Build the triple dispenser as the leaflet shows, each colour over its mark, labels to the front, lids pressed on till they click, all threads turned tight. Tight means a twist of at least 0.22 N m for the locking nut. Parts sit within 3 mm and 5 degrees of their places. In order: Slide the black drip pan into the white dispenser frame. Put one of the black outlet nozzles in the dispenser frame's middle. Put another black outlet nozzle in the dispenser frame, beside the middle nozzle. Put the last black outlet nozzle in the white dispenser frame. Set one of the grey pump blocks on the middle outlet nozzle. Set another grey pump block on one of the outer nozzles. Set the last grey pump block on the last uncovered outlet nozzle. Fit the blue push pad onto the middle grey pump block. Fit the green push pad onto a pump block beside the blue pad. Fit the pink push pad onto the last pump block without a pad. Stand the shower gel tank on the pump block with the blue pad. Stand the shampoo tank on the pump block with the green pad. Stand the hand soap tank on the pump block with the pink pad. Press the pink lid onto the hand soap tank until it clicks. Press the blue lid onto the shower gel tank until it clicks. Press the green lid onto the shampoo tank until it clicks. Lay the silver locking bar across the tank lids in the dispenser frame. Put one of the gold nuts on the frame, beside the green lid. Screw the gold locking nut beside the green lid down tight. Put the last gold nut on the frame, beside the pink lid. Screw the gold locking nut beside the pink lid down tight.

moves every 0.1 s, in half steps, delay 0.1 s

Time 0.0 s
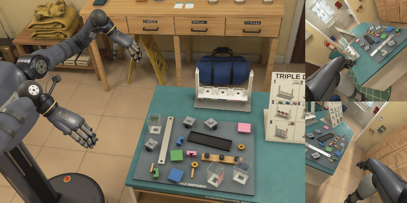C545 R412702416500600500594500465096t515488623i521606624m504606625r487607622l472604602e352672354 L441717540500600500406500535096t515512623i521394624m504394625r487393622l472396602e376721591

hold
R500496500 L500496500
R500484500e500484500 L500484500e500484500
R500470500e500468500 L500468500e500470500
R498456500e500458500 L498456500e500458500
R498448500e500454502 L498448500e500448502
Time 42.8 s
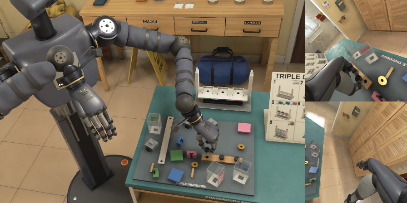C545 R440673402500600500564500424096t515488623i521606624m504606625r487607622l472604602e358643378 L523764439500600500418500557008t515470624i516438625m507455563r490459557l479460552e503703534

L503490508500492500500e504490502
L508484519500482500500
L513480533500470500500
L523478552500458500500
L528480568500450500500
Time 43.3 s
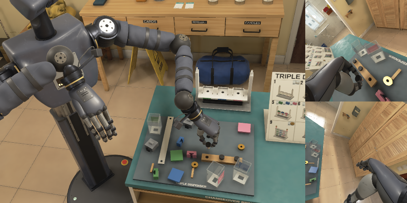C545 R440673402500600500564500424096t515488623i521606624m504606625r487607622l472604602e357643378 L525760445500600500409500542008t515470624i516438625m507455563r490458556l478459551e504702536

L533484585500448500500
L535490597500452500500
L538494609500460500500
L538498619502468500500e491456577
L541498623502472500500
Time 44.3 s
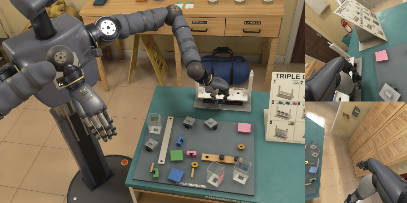C545 R440673402500600500565500424096t515488623i521606624m504606625r487607622l472604602e357643378 L545757504501600499404501472008t515470624i516438625m507455563r490458556l478459551e498683568

L527506598502464500500
L521506577502470500500
L512504549502480500500
L506504528500488500500
L503502512
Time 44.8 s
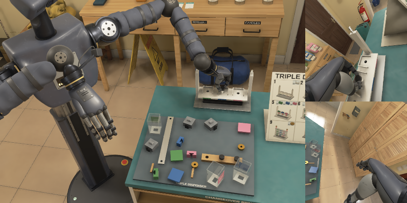C545 R440673402500600500564500424096t515488623i521606624m504606625r487607622l472604602e357643378 L551759524501600500415501447008t515470624i516438625m507455563r490458556l478459551e495675575

hold
hold
L500500502502500500500
L502502504502500498500
L502502504502500498500
hold
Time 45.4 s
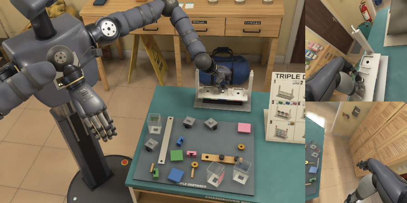C545 R440673402500600500564500424096t515488623i521606624m504606625r487607622l472604602e357642378 L552759526502600500416502446008t515470624i516438625m507455563r490458556l478459551e495675575

L500502502
L500506500
L500508500
L500510500
L500510500
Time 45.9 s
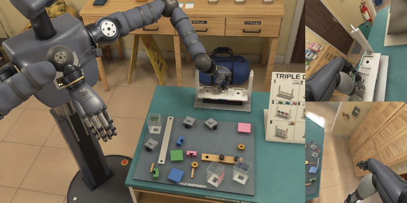C545 R440673402500600500564500424096t515488623i521606624m504606625r487607622l472604602e358642378 L552761526502600501416502446008t515470624i516438625m507455563r490458556l478459551e495676575

L500510500
L500508500
L500508500
L500510500
L498510500
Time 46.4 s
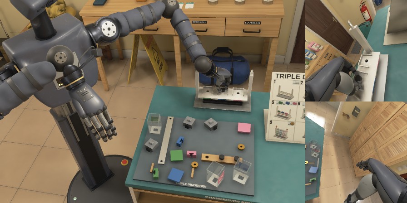C545 R440673402500600500564500424096t515488623i521606624m504606625r487607622l472604602e358642378 L552763526502600501416502446008t515470624i516438625m507455563r490458556l478459551e495677574

L498510500
L500510500
hold
L500506502
hold
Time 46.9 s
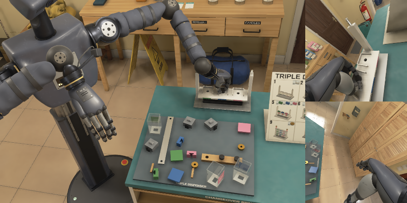C545 R440673402500600500564500424096t515488623i521606624m504606625r487607622l472604602e357642378 L552765526502600501416502446008t515470624i516438625m507455563r490458556l478459551e495678574

hold
Lt502494498i501506498
L500504500t499500500i500501500
L500502500t500502500i500498500
Lt500503500i500497500
L500500500t500503500i500497500
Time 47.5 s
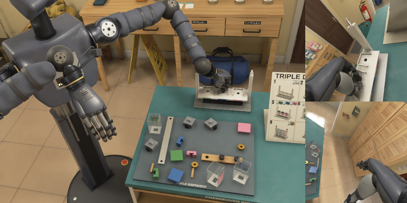C545 R440673402500600500564500424096t515488623i521606624m504606625r487607622l472604602e357643378 L552765526502600501416502446010t515471624i516436625m507455563r490458556l478459551e495678574

L500498500
L500494498t500503500
L499488494t500501500i500499500m500500501r500500501l500500501
L498488476i500498500m500501505r500501504l500500503
L496492456t500500501m500502507l500501503
